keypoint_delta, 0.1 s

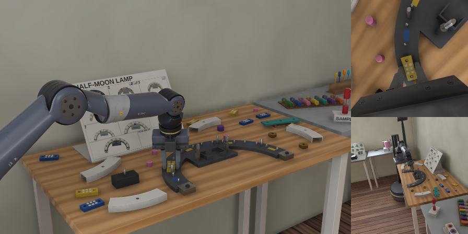R -22 585 1248, 0 98 19, 100 0 -1, 30. Base. Camera 612, 0 32 95, 100 1 0

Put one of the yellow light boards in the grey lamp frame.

R499500500491500500511500500
